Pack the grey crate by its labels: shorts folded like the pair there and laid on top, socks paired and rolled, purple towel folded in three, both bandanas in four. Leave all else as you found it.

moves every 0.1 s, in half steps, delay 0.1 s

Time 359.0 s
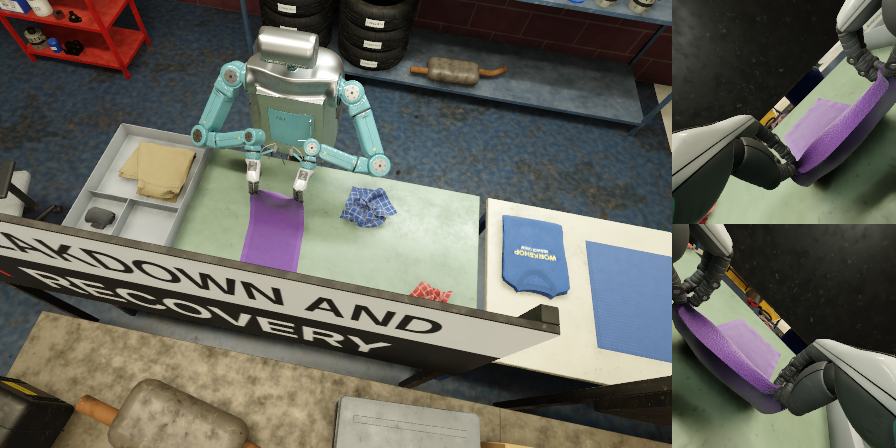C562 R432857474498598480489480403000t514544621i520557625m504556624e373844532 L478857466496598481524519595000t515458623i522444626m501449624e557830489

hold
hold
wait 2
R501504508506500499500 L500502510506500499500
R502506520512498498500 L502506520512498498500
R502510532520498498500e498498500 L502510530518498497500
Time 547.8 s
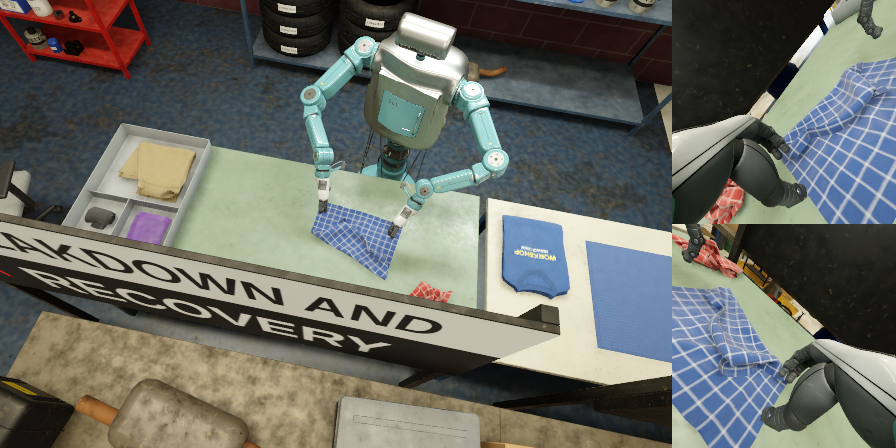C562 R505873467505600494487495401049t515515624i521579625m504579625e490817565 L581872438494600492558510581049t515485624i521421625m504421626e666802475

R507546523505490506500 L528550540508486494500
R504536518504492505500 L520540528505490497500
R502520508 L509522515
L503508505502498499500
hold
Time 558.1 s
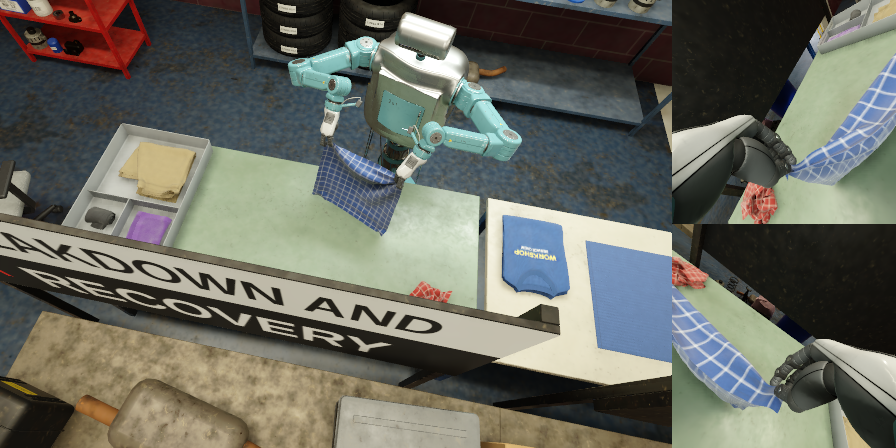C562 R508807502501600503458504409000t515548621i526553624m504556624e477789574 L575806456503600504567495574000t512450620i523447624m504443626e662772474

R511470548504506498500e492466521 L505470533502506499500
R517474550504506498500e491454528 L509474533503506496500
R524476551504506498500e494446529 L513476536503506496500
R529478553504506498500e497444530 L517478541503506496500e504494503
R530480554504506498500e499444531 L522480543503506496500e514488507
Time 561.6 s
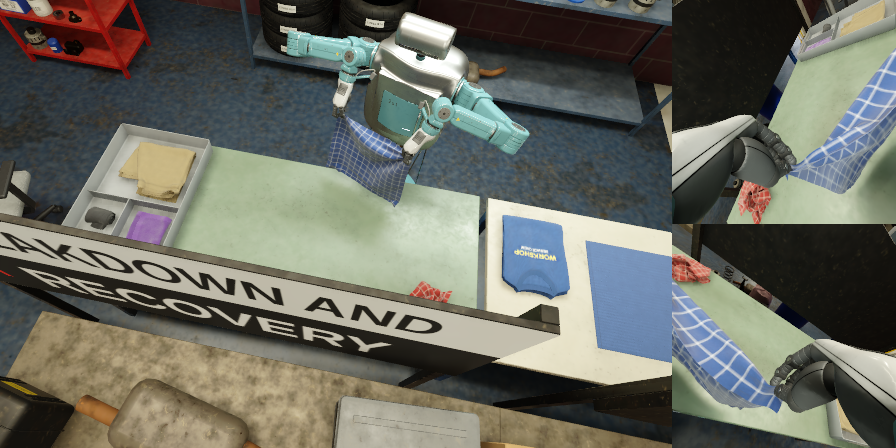C562 R519796527505600508449510414000t515548621i526553624m504556624e475766588 L582796475508599507574489567000t511450620i523447624m504443626e666766477

hold
hold
hold
hold
R497512499 L499512498499500503500
R493526494498500501500 L497526495
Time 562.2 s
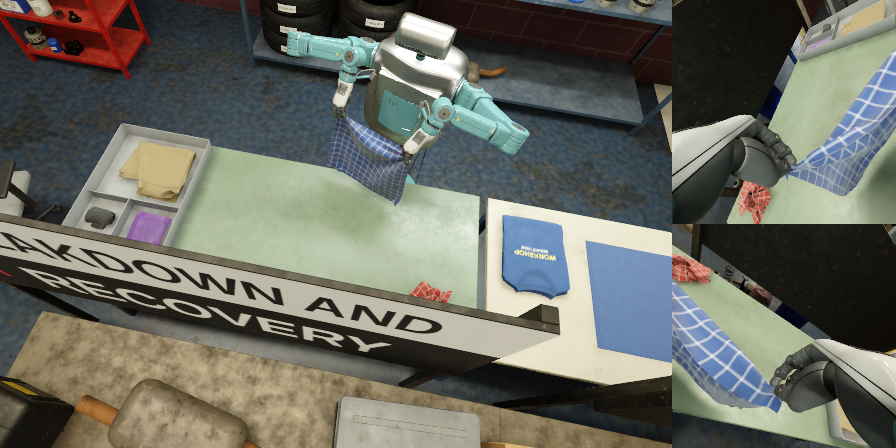C562 R519796527505600508449510414000t515548621i526553624m504556624e475766588 L582796475508599507574489567000t511450620i523447624m504443626e666766477

R486536489496500502500 L494536487498500505500
R478536482495500503500 L486538480494500507500
R470534470493500503500 L477534469494500507500
R468528460493500503500t504525486 L468528460494500507500
R466526456493500503500 L464526457494500505500
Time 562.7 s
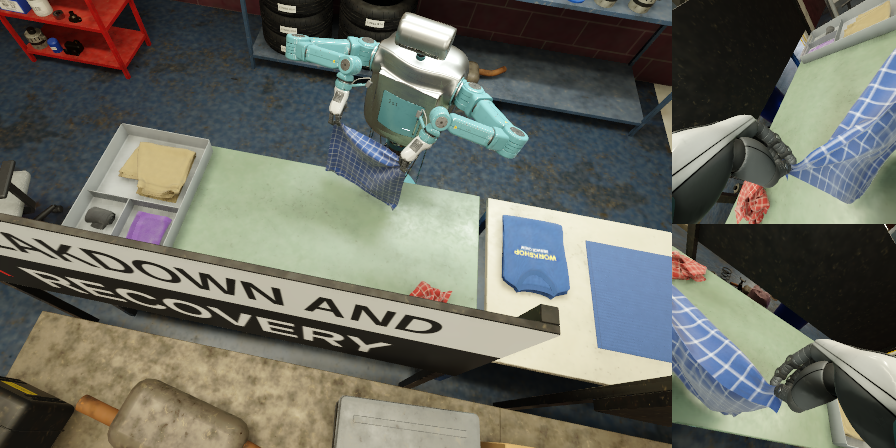C562 R515804522503600505449506414000t515548621i526553624m504556624e473772590 L579804470504600504574495567000t511450620i523447624m504443626e667771476

R467526458493500503500 L464526457494500505500
R466526461493500503500 L465524459496500506500e481512493
R466524461493500503500 L466522461496500506500e479508492
R466524461494500505500 L468524460494500505500e479512497
R468524460494500505500 L468526460494500505500e478514495
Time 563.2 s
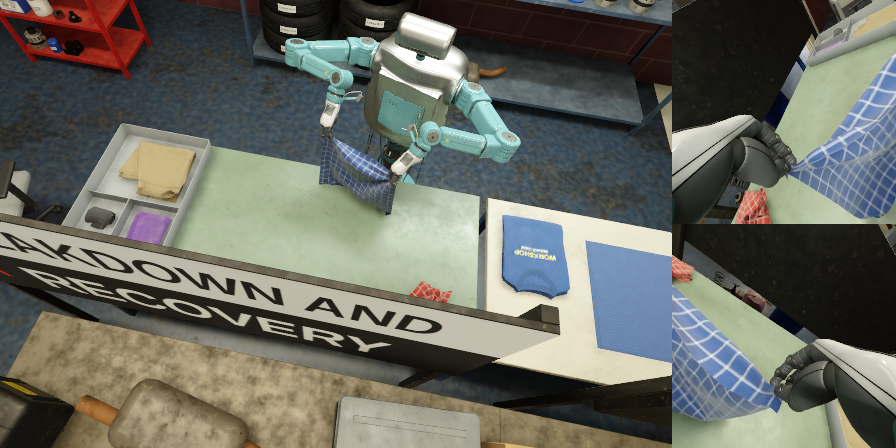C562 R506811511500600499449499414000t515548621i526553624m504556624e472778589 L570810459499600500574501567000t511450620i523448624m504443626e661775474

R469526462493500503500 L469528462494500505500
R469528464493500503500 L469528464494500507500
R470534465493502503500 L470532465494500507500
R472534464493500503500 L471534463494500507500
R472536464493500503500 L472536464494500505500
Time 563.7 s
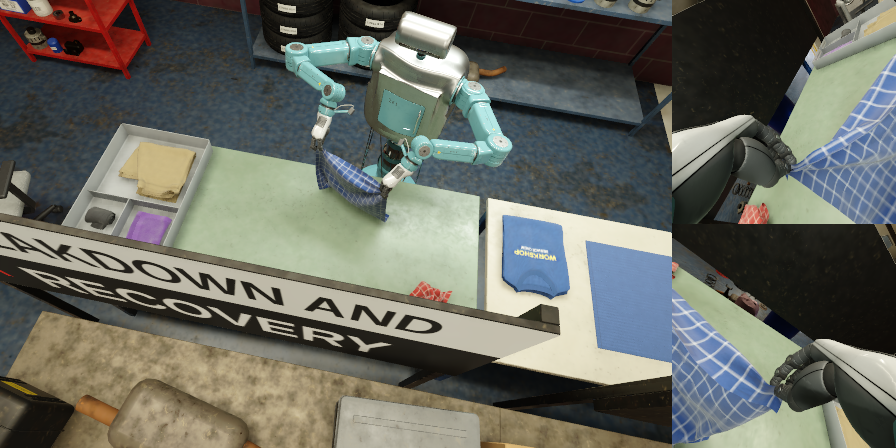C562 R497818501497600494449493414000t515548621i526553624m504556624e472782587 L561818449494600495574508567000t511450620i523448624m504443626e656779472

R471538467494500505500 L473538466494500505500
R471540467492500506500 L472538469494500507500
R474540468491500504500e501516493 L474540468494500507500
R474542468493500503500 L474540468494500507500e477520498
R474540468493500503500 L474542468494500505500
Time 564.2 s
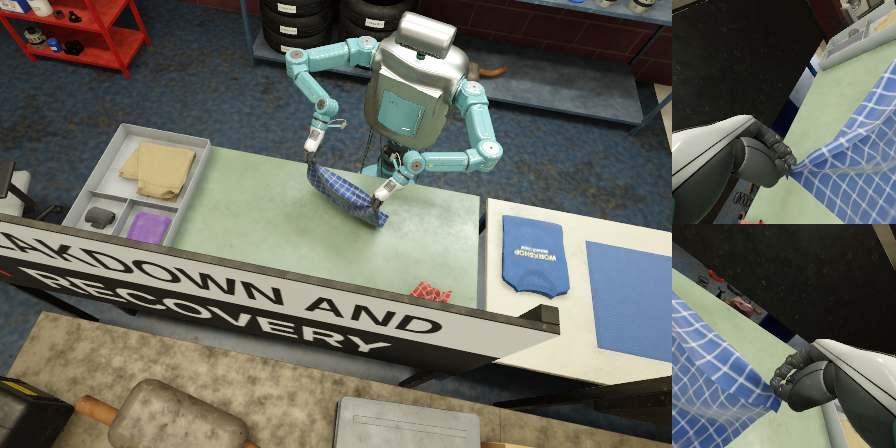C562 R490828492493599487450485415000t515548621i526553624m504556624e473788585 L554828439489599490573515566000t511450620i523448624m504443626e650786471

R475540470493500503500 L474540468494500505500
R476542472493500503500 L475542470496500506500
R475542470493500503500 L477540469496500506500
R477542469495500504500 L477542469495500504500
R475542470495500504500 L475544470495500504500
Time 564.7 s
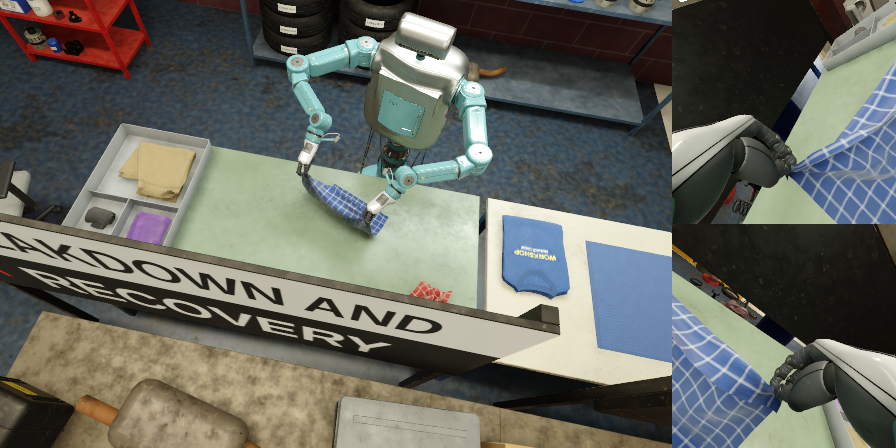C562 R483839483490598482450479416000t515548621i526553624m504556624e474794582 L547839431484598486572521566000t511450620i523448624m504443626e643792471

R475542470495500503500 L475544470495500504500
R476544472495502503500 L476544472495500504500
R477546471495500503500 L476544472495500504500
R478546473495500503500 L477544471495498504500
R479544474495500503500 L478544473495498504500
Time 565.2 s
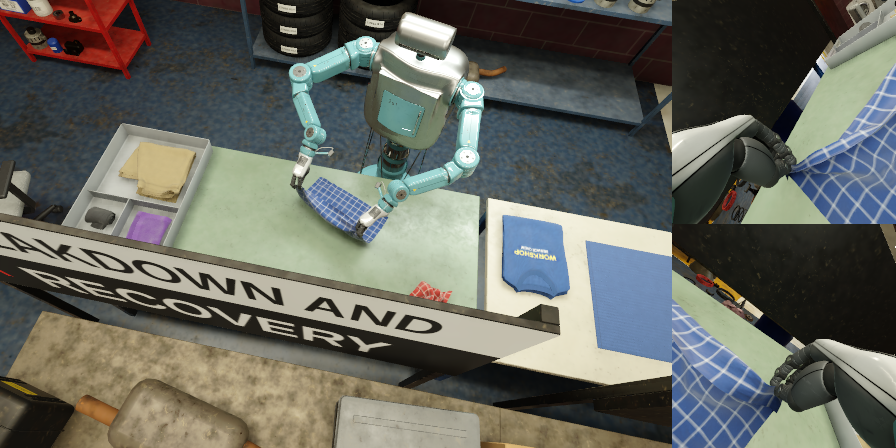C562 R477851475487597478451474417000t515548621i526553624m504556624e477800577 L540851423481597483572526565000t511450620i523448624m504443626e634800473

R481536478495500503500e512516483 L483536477495500504500
R486526484 L488526484
R494514492 L494514492
R499504498498500501500
hold
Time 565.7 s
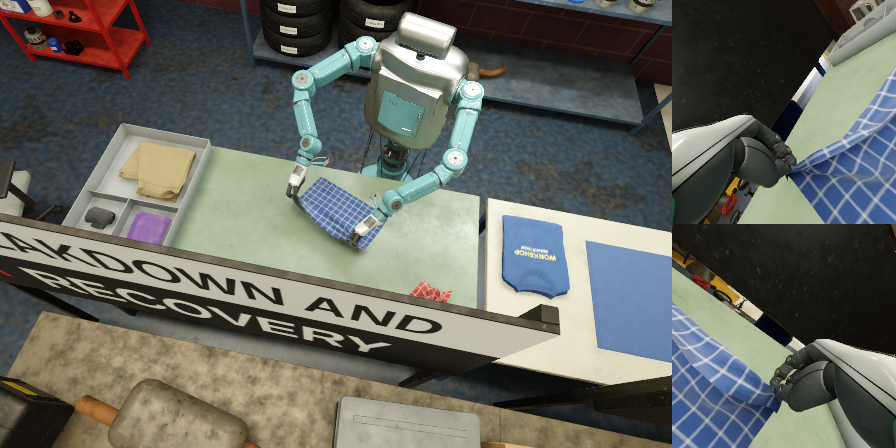C562 R472859470486596475451471417000t515548621i526553624m504556624e480805573 L536859418478596481571529564000t511450620i523448624m504443626e627805476

R500500500
hold
hold
hold
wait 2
R499498503 L506500508500498500500
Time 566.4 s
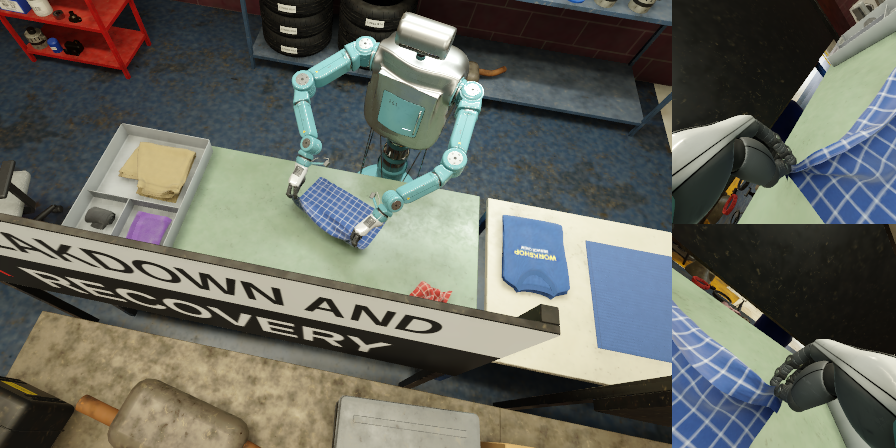C562 R472859470486596474451471418000t515548621i526553624m504556624e480805573 L536859418478596480571529564000t511450620i523448624m504443626e627805476

R502498508502498499500 L513500518502498499500
R506498513504496498500 L521502530504496498500e534494488
R509500518505496497500 L524502537503496496500
R510500522505496497500 L528500540503496496500
R514500524505496497500 L528500540503496496500
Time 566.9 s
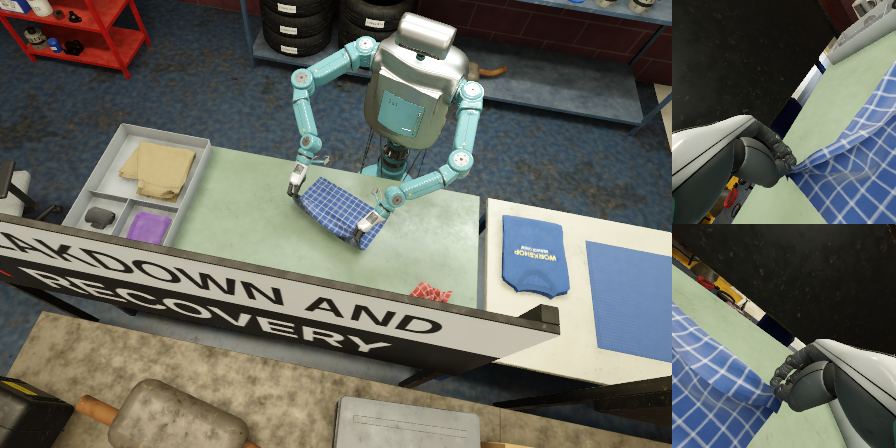C562 R473859472487596476453473416000t515548621i526553624m504556624e479804575 L540859423480596481570528566000t511450620i523448624m504443626e633804474

R517502527505498497500 L530504539505496496500
R520506533507500497500 L528508540506498493500
R525512535509500496500 L528512540507500492500
R529516537509500496500e492496517 L527516538508500494500
R531520538509500496500e493500519 L528520536508500494500
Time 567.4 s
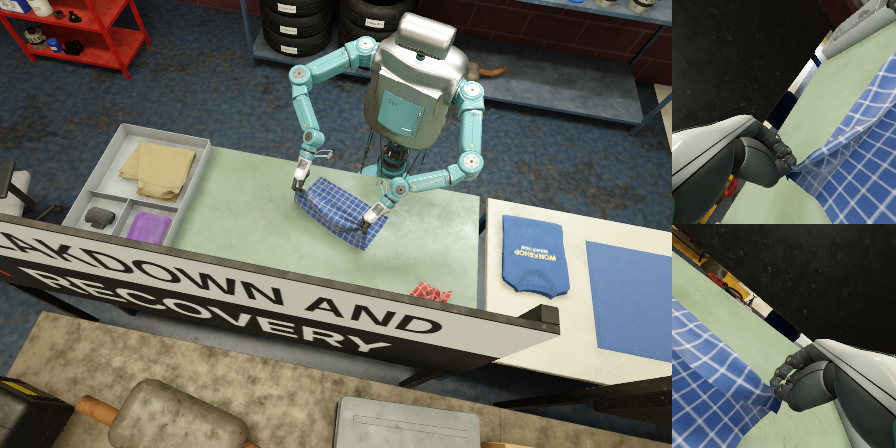C562 R478860480490598482454479414000t515548621i526553624m504556624e476804580 L548860434485598484569522569000t512450620i523447624m504443626e643805473

R530520539509500496500e494500516 L528522536507500492500
R529524537508500494500 L526522536507500492500
R527524534508500494500 L525524535507500492500
R524528533511500495500 L524528533509500491500e511500499
R523530531511500495500 L523530531509500491500
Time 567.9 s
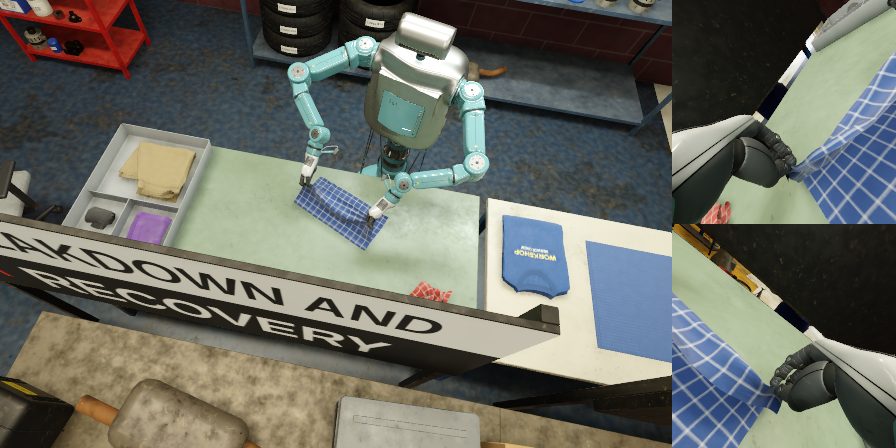C562 R486866490494599489453488413000t515548621i526553624m504556624e475804584 L555866444491599491570513570000t512450620i523447624m504443626e648806473

R523532531511500495500 L523530529507500492500
R524532528511500495500 L522534532509500491500
R522532527511500495500 L520534528509500491500
R522534527512500492500 L519534526509500491500
R519536526512500492500 L519536526510500489500
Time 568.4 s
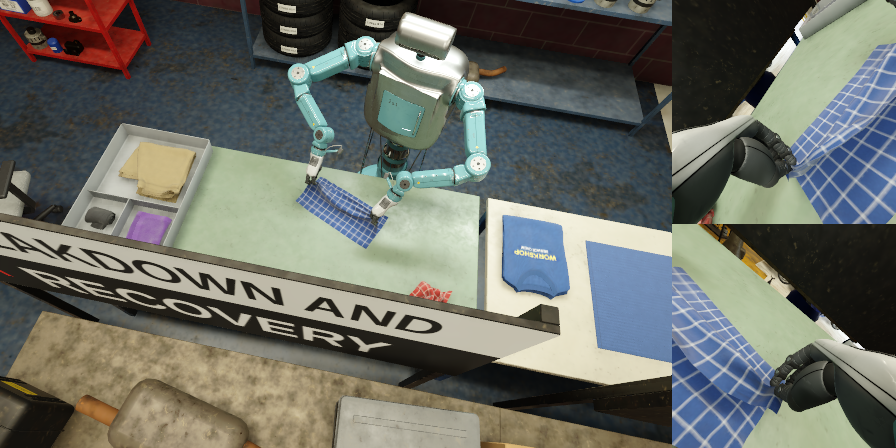C562 R493874499499600499453498412000t515548621i526553624m504556624e475807586 L561874452498600499570502571000t512450620i523447624m504443626e650808474

R518536525513500494500e503506496 L518536525510500489500
R516532519511500495500e503504496 L514530520507500492500
R510522513507500497500m501489495e503504496 L510524513506500495500
R505512506 L506512508
R501504502502500499500 L502504504
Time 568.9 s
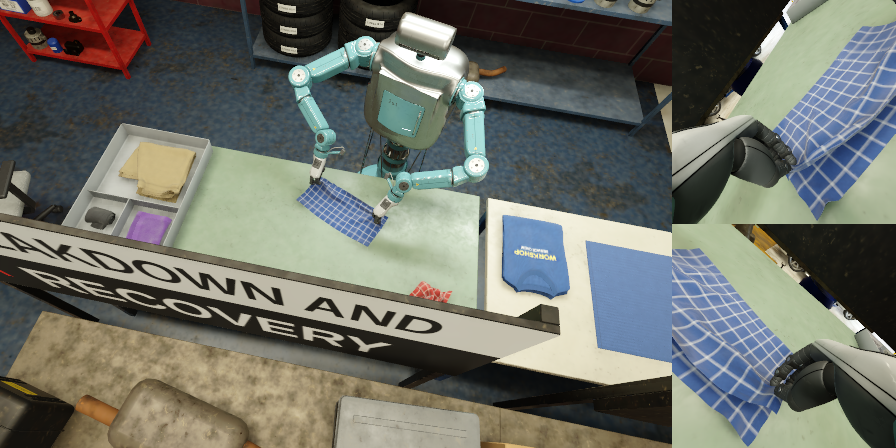C562 R497883505504600508453509412000t515548621i526553624m504556625e476809585 L566883458506600506570491571000t512450620i523447624m504443626e650811475

R500500500m500489495
hold
hold
R500504500 L500504500
R501508502498500501500 L500508500
R501514502 L500514500498500501500
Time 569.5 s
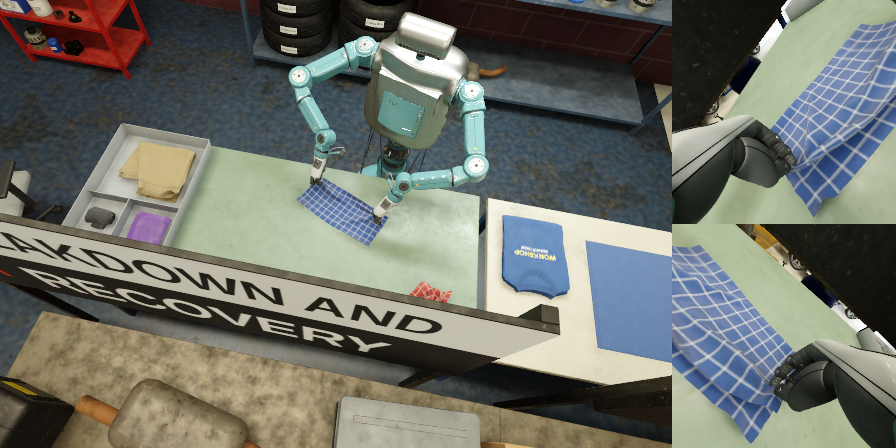C562 R497883505504599509453510412000t515548621i526553624m505556625e476809585 L566883458506600507570491571000t512450620i523447624m504443626e650811475

R501518502497498499500 L501516502
R502522504496498500500 L502520504498502501500
R500522504496500502500 L504520503496502502500
R502520504495500503500 L504520503495500504500
R504518503493500503500 L504518503494500507500
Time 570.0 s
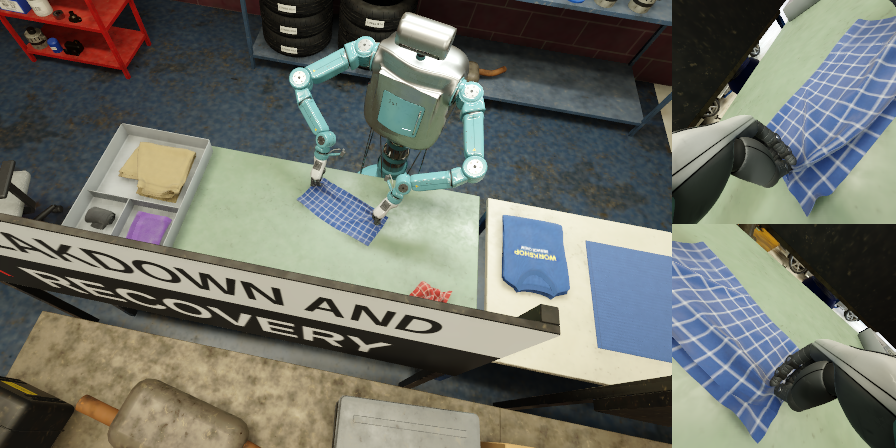C562 R497888506504600506454508412000t515548621i526553624m505556625e476812586 L566888459506600505571492570000t512450620i523447624m504443626e650814476

R503514505493500503500 L504516503496500506500e506508504
R502510504493500503500t504524486 L504510503495500504500e505504502
R502508504488500508500t503517491i494487494m500492496 L504506503491500509500t506485493i497513494m501510495
R504504505485500509500t501500500i495496499m500498499 L504504505486500513500t505501500i498503498m501504497
R505500506489500505500t500487503i497504501m500503500 L504502505t504515504i499494501m501498499
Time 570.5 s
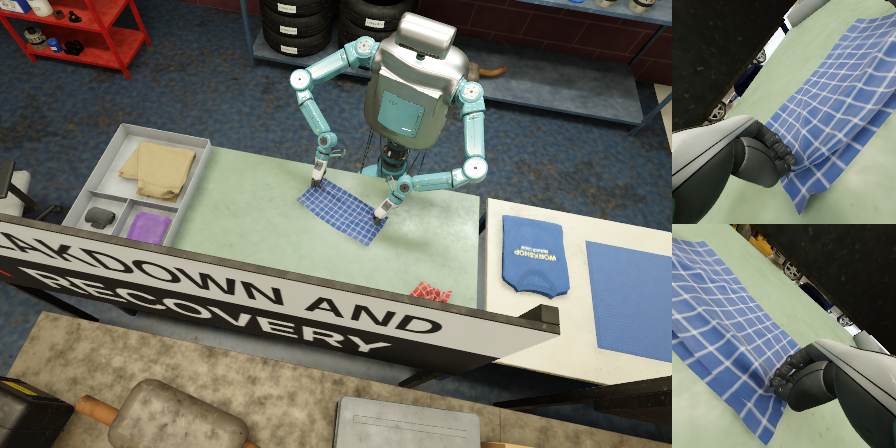C562 R498892506500600499453499411000t515548621i525553624m505556625e477816589 L567891459500600500571501570000t511450620i522447624m504443626e653817477

R503498505t501486504i498505502m500503501 L504500505i500495501m501500499
R500500504502500499500t502482503i498509501m500506501 L504500503502500499500t506520504i500490501m500495499
R502500504t501492501i498505500m500502500 L504500505t502509501i500495500m500497500
R503500505502500499500t500493500i499506500m500506500 L504498505501500497500t500508500i500493500m500493500
R503498505502500499500t500500499i500501500m500501500 L504498505501500497500t499501500i500498500m500498500
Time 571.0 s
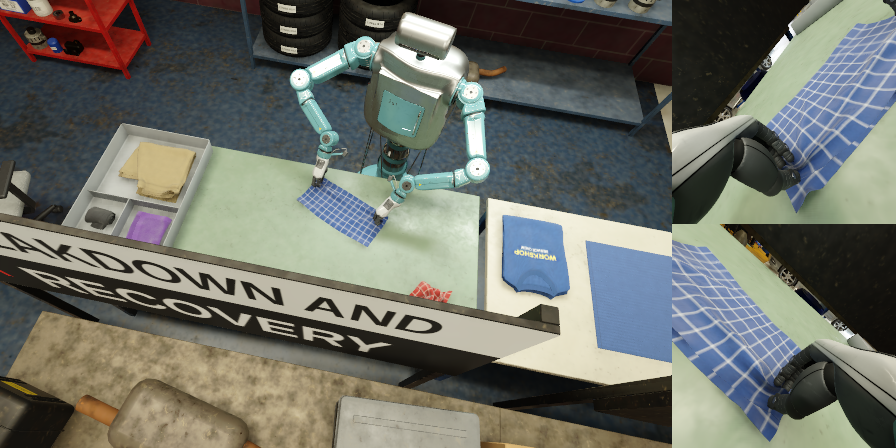C562 R499892508498600495454495412016t515531625i521562625m504562625e477817591 L568892460496600496571505570015t516469624i521438625m504439625e656818478

R503500505t500495500i501506500m500506500 L504500505t499505500i500495500m500494500
R503500505502500499500t500499500i500502500m500502500 L504500503502500499500t500502500i500497500m500497500
R504500505t500494500i500507500m500507500 L504500505t500506500i500494500m500494500
R504500505502500499500t500498500i500502500m500502500 L504500505502500499500t500502500i500497500m500498500
R503500505t500493500i500507500m500507500 L504500505t500506500i500494500m500494500
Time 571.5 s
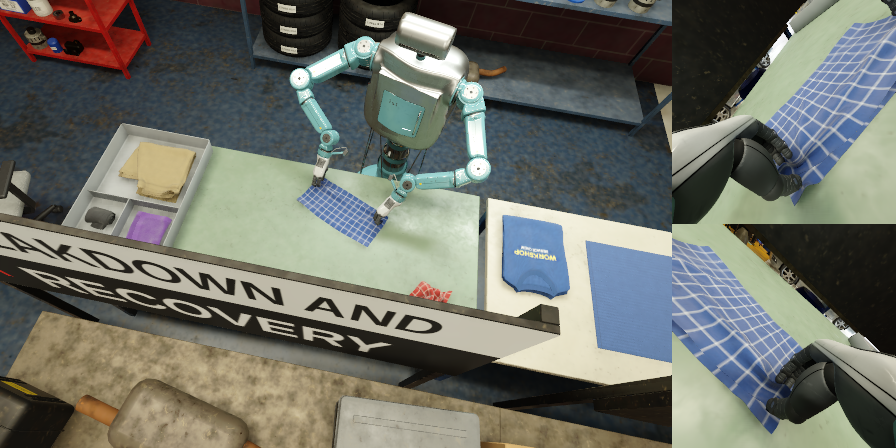C562 R499891509499600496453496412025t515527624i521567625m504567625e477817591 L569891462497600497571504570026t515474624i521432625m504432625e656818478

R503500505t500498500i500501500m500502500 L504500505t500503500i500498500m500497500
R503500505t500493500i500506500m500507500 L504500505t500507500i500494500m500493500
R503500505i500505500 L504500505
R502500504
R501498502i500502500
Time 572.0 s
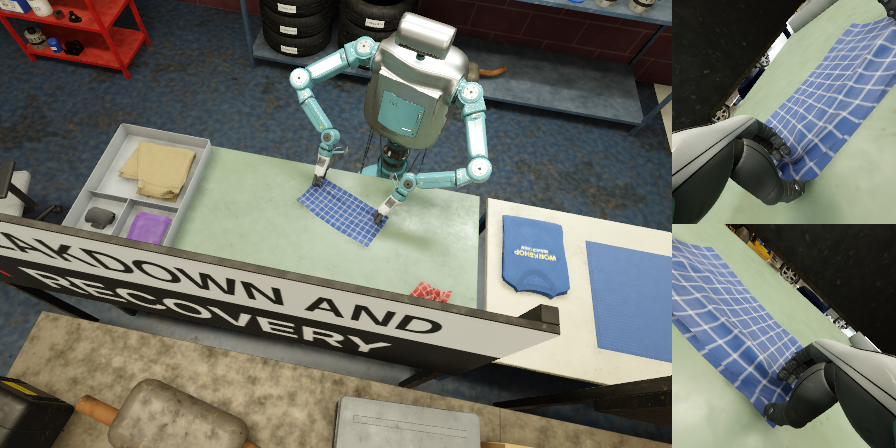C562 R500891511499600497453497412040t515519624i521574625m504575625e476817592 L570891463498600498571503570041t515481624i521425625m504425625e658818478

R501492502e496490497 L500492500
R501484502 L503484501
R502474504 L503474501
R502466504 L504466503
R501460502 L502460504
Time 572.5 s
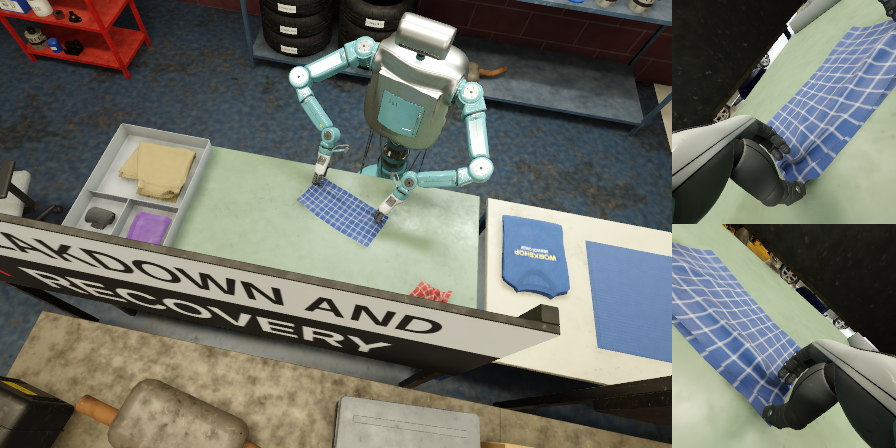C562 R500888511499600497453497412044t515518624i521576625m504576625e475814593 L571888463498600498571503570044t515483624i521424625m504423625e659816477

R501462502502500499500 L501462502e503474492
R501476502 L501476502
hold
R500500500 L500500500
hold
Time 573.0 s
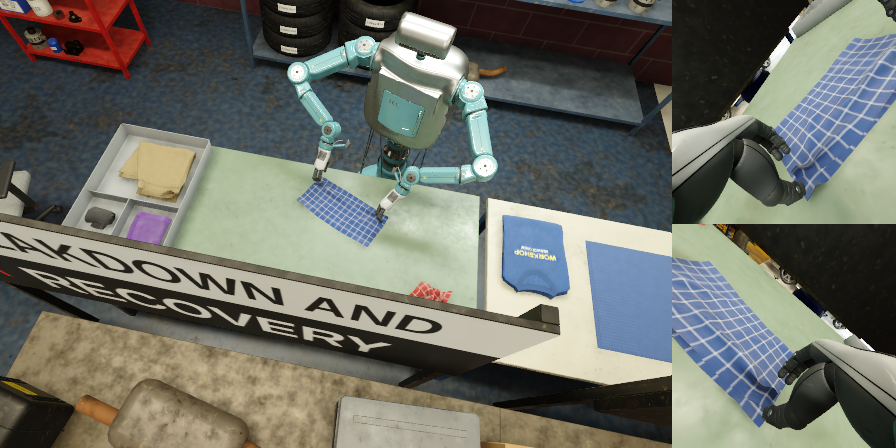C562 R501881512499600498453497412044t515518624i521576625m504576625e474811594 L571881464498600498571503570044t515483624i521424625m504423625e660812476

hold
B500499501
B500494506
B500487513
B500480519
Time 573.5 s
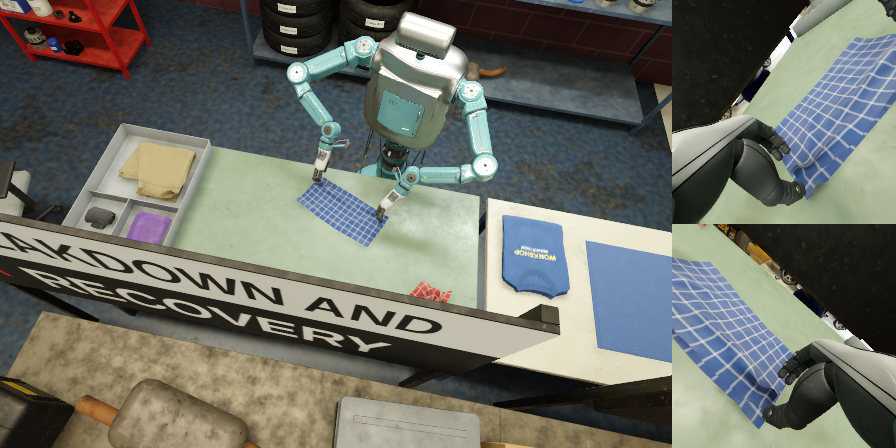C562 R501881511499600498454497411044t515518624i521576625m504576625e473811593 L571881464498600498570503571044t515483624i521424625m504423625e660812477

B500474525
B500469531
B500463537
B500457543
B500452548
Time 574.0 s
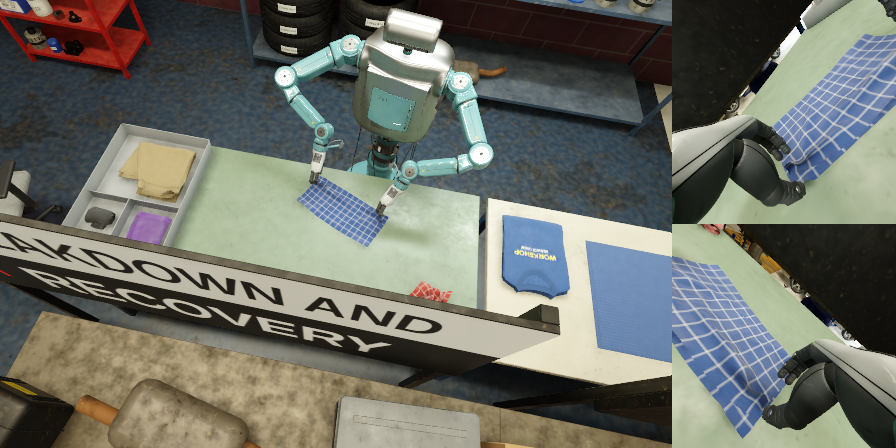C562 R495881508499600498465498406044t515518624i521576625m504576625e460811587 L571881469498600498561503579044t515483624i521424625m504423625e658812491

B501447552
L500500500 B501443556
B501440560
B502436563
B502433565
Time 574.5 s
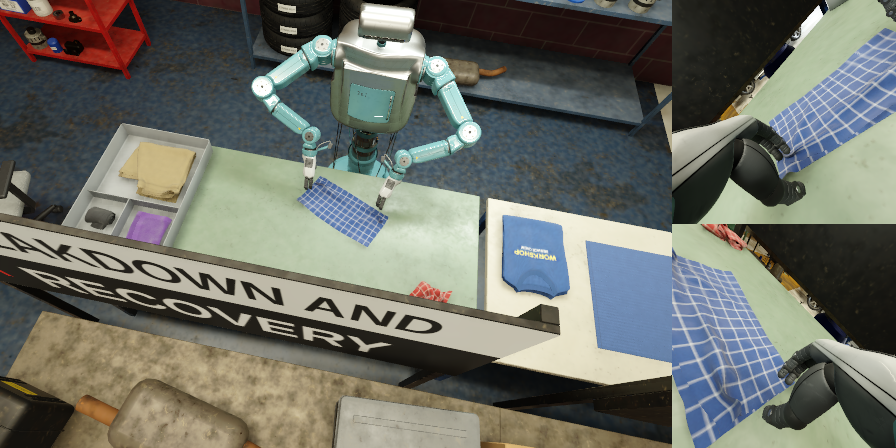C562 R487881501500600498486498401044t515518624i521576625m504576625e437811571 L570881479499600497543503590044t515483624i521424625m504423625e650812518

B502432568
B503431569
B503429570
B502429571
B502429570
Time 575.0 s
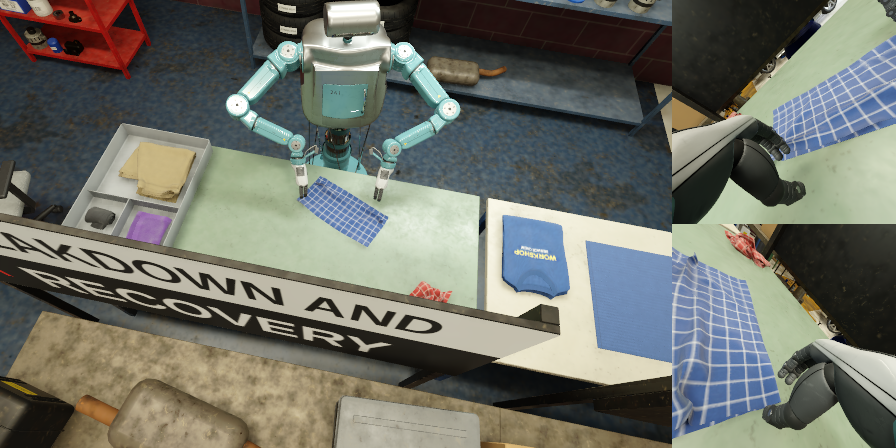C562 R480881489501600498513498401044t515518624i521576625m504576625e413811544 L565881490499600497518503598044t515483624i521424625m504423625e632812549

B503430569
B503432568
B502434566
B501436563
B501440559
